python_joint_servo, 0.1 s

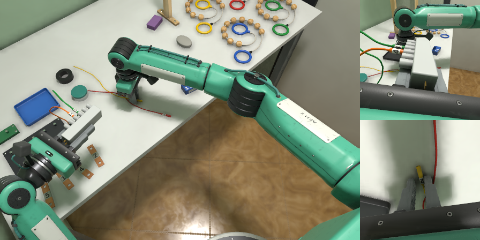R joints 80 3 -74 41 73 -92 -3, 776 -46 12, -2 2 -100, -63 77 3, 15. L joints 32 10 4 108 77 -82 134, 634 142 205, 41 -90 -13, -91 -38 -17, 25. Torso joints 462. Camera 228 124 781, 42 -28 -86, -57 -82 -1
right.servo_j([1.390, 0.057, -1.287, 0.722, 1.271, -1.608, -0.055])
right.gripper.move(0.015)
left.servo_j([0.562, 0.178, 0.071, 1.890, 1.348, -1.425, 2.339])
left.gripper.move(0.025)
torso.move(0.462)

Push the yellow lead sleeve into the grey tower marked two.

right.servo_j([1.392, 0.048, -1.287, 0.705, 1.271, -1.607, -0.062])
right.gripper.move(0.000)
left.gripper.move(0.001)
